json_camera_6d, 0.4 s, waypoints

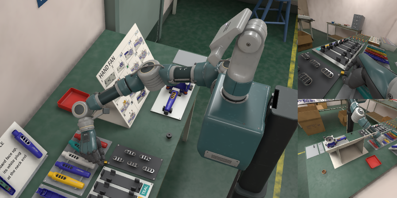R -190 251 1401, 40 79 46, -10 54 -84, 9, tips 15 30 124, 15 64 125, 6 44 71, -9 40 63, -21 39 56. Base. Camera 1963, 5 -69 -72
{"arm": {"position": [-0.190, 0.251, 1.401], "rotation": [0.913, -0.285, -0.292, -0.099, 0.540, -0.836], "gripper": 0.009, "thumb": [0.015, 0.030, 0.124], "index": [0.015, 0.064, 0.125], "middle": [0.006, 0.044, 0.071], "ring": [-0.009, 0.040, 0.063], "little": [-0.021, 0.039, 0.056]}, "base": [0.000, 0.000, 0.000]}

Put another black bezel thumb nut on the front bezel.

{"arm": {"position": [-0.187, 0.222, 1.370], "rotation": [0.913, -0.284, -0.293, -0.100, 0.540, -0.836], "gripper": 0.000, "thumb": [0.016, 0.041, 0.121], "index": [0.016, 0.054, 0.122], "middle": [0.007, 0.044, 0.066], "ring": [-0.010, 0.041, 0.058], "little": [-0.021, 0.040, 0.054]}, "base": [0.000, 0.000, 0.000]}
